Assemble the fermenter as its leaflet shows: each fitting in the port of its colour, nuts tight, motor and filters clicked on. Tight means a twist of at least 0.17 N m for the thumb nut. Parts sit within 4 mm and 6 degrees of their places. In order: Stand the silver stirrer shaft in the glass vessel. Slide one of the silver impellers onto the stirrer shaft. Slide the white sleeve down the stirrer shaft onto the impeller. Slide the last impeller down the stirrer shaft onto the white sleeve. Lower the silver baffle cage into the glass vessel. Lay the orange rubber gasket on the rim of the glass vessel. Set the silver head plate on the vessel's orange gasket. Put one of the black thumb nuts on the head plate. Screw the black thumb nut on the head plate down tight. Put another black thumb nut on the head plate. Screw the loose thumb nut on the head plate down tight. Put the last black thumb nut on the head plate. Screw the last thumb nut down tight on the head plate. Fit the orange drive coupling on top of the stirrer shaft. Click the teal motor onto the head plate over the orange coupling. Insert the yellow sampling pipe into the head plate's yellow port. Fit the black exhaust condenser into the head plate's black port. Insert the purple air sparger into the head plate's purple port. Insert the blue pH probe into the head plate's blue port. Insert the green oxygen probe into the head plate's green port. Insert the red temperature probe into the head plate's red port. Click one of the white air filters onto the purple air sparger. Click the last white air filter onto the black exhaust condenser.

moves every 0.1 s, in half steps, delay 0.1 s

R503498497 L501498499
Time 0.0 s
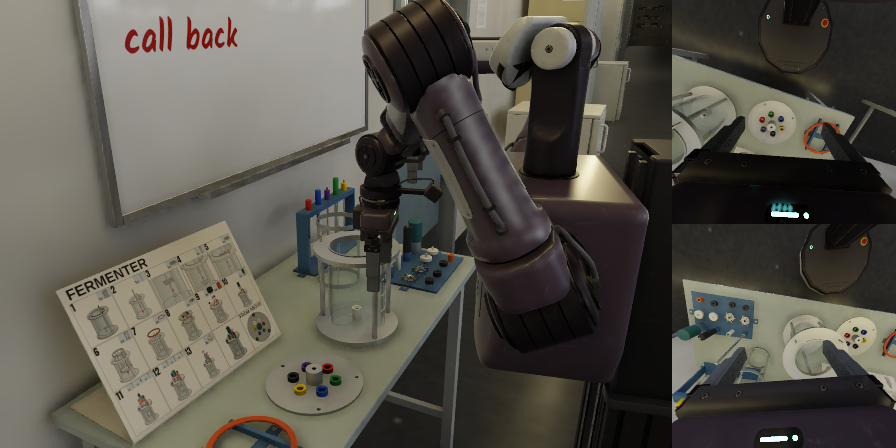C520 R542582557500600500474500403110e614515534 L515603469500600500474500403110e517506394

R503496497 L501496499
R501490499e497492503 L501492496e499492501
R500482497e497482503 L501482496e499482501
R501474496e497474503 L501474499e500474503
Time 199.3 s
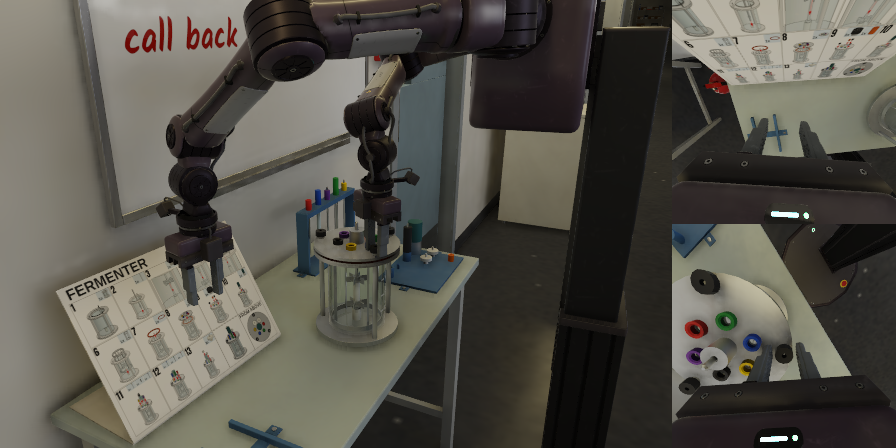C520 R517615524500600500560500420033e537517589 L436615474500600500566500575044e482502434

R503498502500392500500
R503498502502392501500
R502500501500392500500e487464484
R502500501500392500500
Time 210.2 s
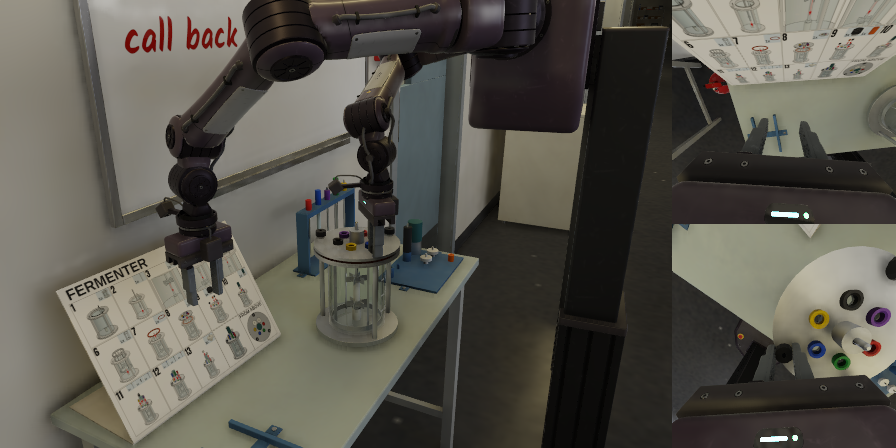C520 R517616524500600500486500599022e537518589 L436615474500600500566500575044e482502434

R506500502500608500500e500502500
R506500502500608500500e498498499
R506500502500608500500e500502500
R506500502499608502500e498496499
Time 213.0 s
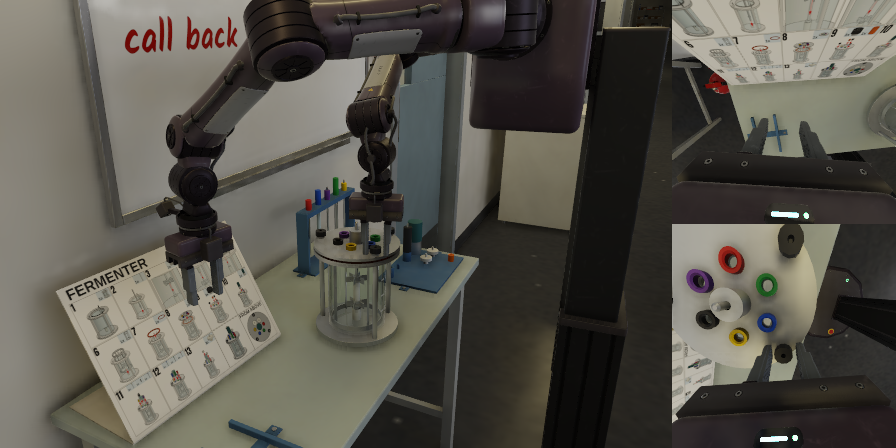C520 R517616524500600500600500491033e534509586 L436615474500600500566500575044e482502434

R503498499500392500500
R502498501500394500500e488464478
R503498502500392500500
R503498502499392502500
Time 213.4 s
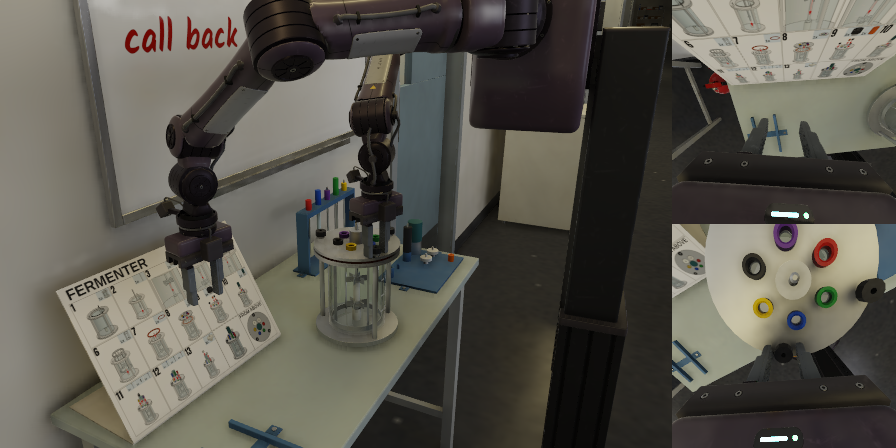C520 R517616524500600500574500567033e531501581 L436615474500600500566500575044e482502434

R502498501499392502500e495486489
R503498499500392500500e498502499
R504498501500392500500e498502499
R503498502500392500500e498498499
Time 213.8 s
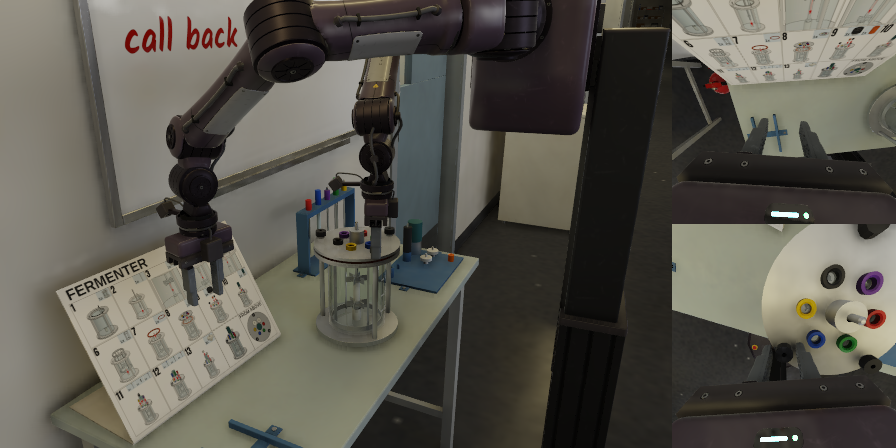C520 R517616524500600500499500600033e530497579 L436615474500600500567500575044e482502434

R503500502502392501500e498500499
R503500502500392500500e499504502
R502498501500392500500e501506506 Le497506508
R502498501500392500500e498500499
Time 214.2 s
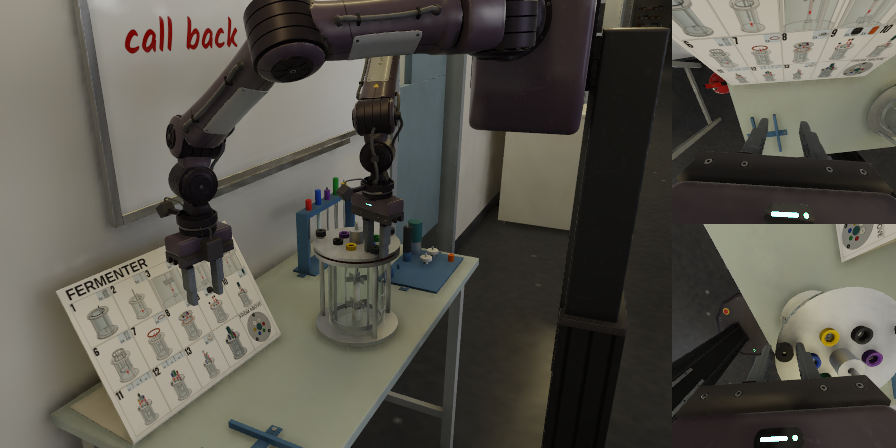C520 R517616524500600500426500567033e530497579 L436615474500600500567500575044e482502434

R503500499500394500500e498498496
R503500499500392500500e498500499
R503498502500392500500e499500502
R503498502500392500467e499498502
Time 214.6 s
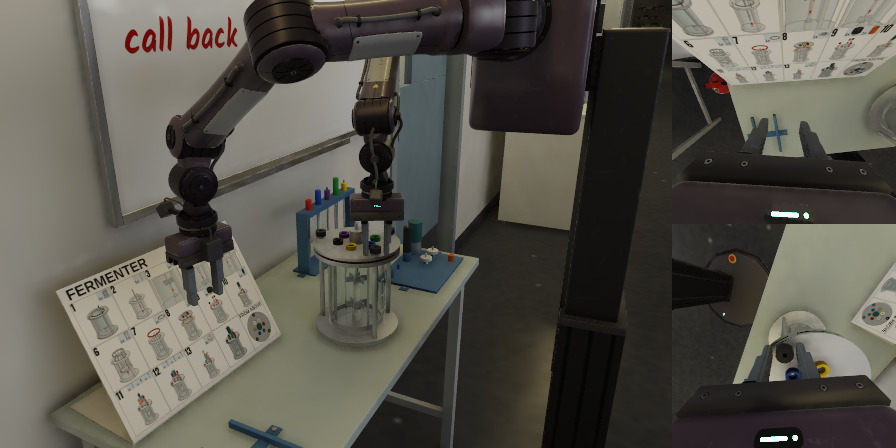C520 R517616524500600500400500490033e530497578 L436615474500600500567500575044e482502434

R504500501500392500500
R503500499500400500500
R502498501500438500500
R502498501500478500500
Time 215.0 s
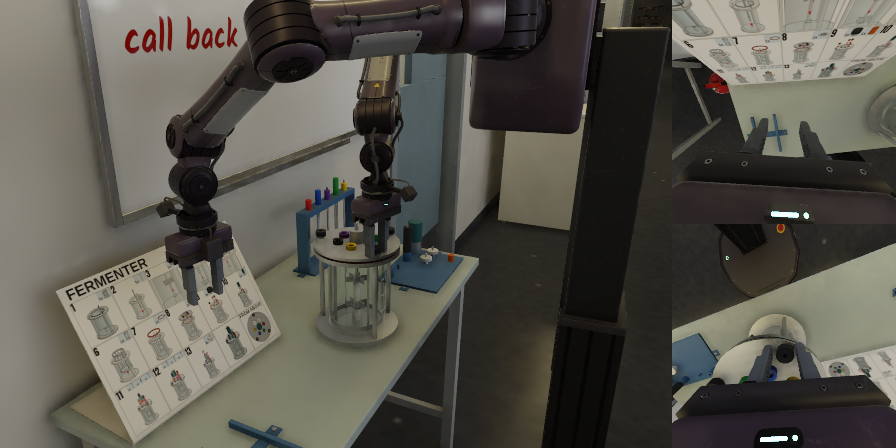C520 R517616524500600500438500421028e529494575 L436615475500600500566500575044e482502434

hold
hold
hold
hold
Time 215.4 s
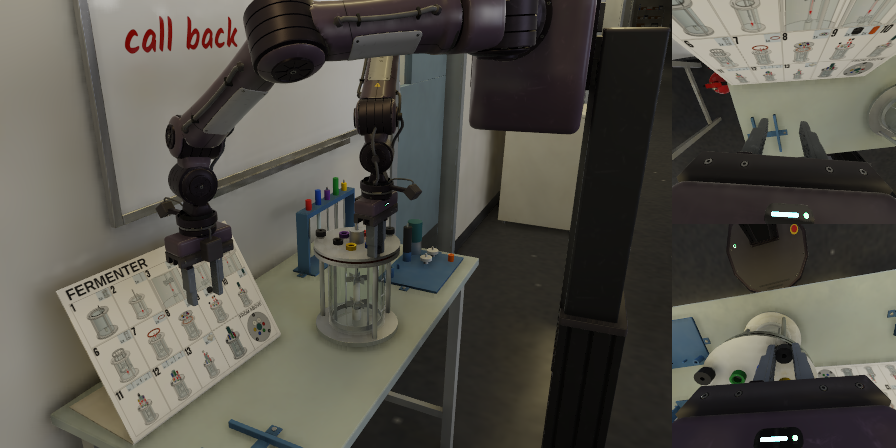C520 R517616524500600500446500416022e529492575 L436615474500600500566500575044e482502434

R503498502500548500500
R503498502500594500500
R503498502500606500500
R503498502500608500500
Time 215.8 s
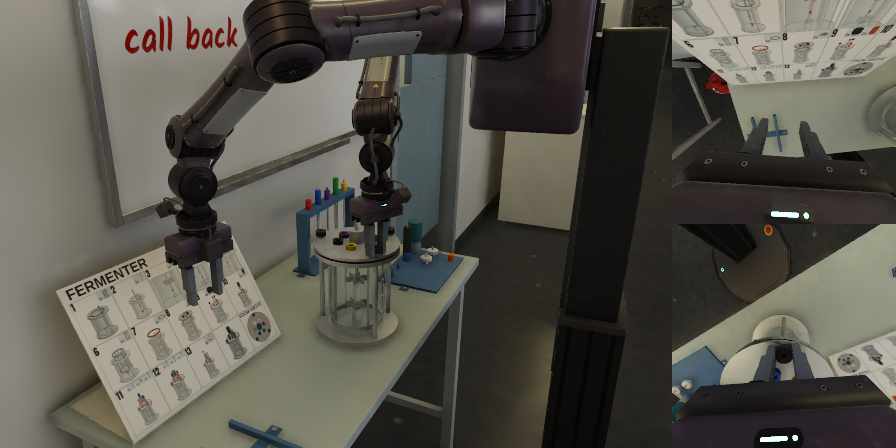C520 R517616524500600500415500448022e530496578 L436615474500600500567500575044e482502434

R503498502500608500500
R505498503500608500500
R505498503499608502500
R505498503499608502500
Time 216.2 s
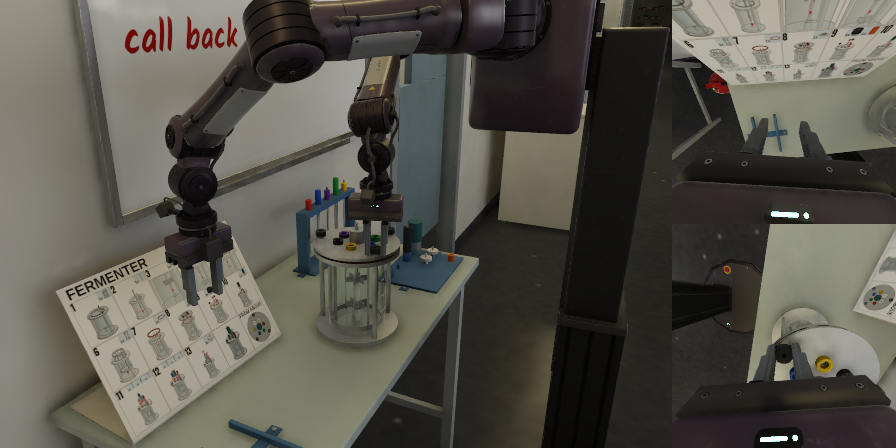C520 R517616524500600500404500528022e532505583 L436615474500600500566500575044e482502434

R505498503500608500500
R506498502500608500500
R506498502500608500500
R506498502499608502500
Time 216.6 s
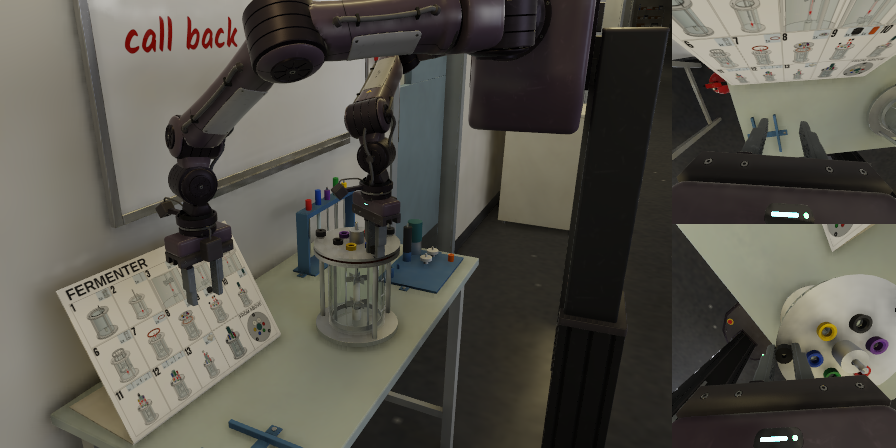C520 R516616524500600500457500590022e535514587 L436615474500600500566500575044e482502434

R506498502499608502500
R506498502500608500500e508518503
R506498502500608500500e503506499
R506498502500606500500e500500500
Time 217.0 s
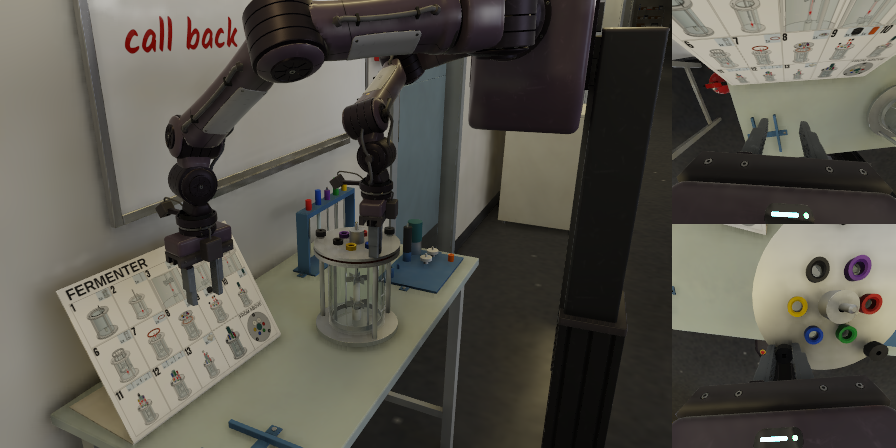C520 R516616524500600500538500593022e538520589 L436615474500600500566500575044e482502434

R506498502499608502500e502502501
R506498502499608502500e498496499
R506500502499608502500e500502500
R504500501499608502500e500500500
